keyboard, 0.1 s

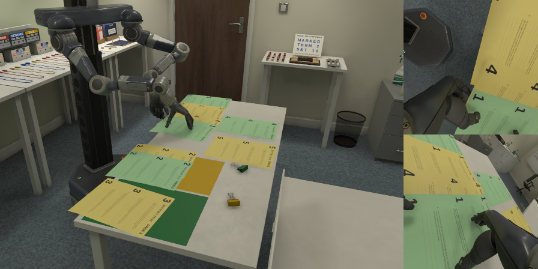R -100 708 1487, -11 99 -10, 94 14 30, 96, tips 15 -12 123, 21 106 124, 4 107 125, -12 107 122, -28 104 102. L -175 721 1633, 53 44 -73, 25 -90 -36, 24, tips 15 -19 125, 15 -74 126, 6 -43 74, -10 -40 66, -21 -39 59. Base. Camera 1490, 1 45 89, 100 -3 0

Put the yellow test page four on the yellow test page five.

L> d4 r7 s1
